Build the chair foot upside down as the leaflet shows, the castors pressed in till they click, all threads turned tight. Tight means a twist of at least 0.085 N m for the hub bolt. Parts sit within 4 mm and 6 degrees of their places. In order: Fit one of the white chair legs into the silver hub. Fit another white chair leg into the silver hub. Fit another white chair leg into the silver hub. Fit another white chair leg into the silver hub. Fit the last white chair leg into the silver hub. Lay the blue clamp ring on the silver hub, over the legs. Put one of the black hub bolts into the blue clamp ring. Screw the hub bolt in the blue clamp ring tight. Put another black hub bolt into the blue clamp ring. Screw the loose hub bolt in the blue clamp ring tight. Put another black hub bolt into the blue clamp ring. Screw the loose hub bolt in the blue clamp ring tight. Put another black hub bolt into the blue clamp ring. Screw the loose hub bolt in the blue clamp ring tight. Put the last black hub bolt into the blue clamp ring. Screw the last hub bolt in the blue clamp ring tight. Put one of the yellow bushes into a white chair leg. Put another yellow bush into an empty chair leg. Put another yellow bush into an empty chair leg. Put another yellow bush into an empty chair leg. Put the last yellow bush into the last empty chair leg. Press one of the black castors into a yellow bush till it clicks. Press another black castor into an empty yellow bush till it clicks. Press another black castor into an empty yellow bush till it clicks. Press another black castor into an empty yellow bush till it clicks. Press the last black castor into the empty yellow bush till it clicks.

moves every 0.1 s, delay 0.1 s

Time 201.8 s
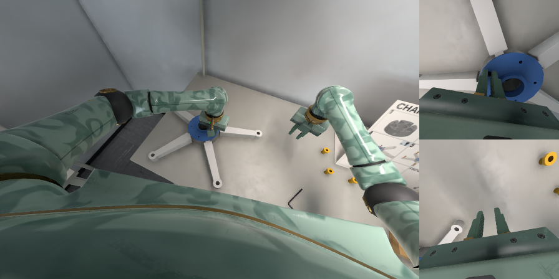C562 R593632326501600500575500434024e606586256 L503640332500600500416500555008e435571312

L499500500500559500500
L499500500500559500500
L499500500500559500500
L499500500500559500500
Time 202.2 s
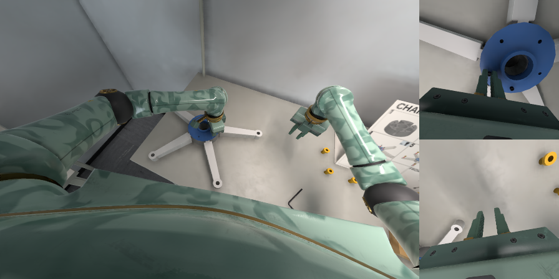C562 R593632327501600501575500434024e606586256 L503640332500600500476500597008e435572312

L499500500500560500500
L499500500500558500500
L499500500500558500500
L499500500500559500500
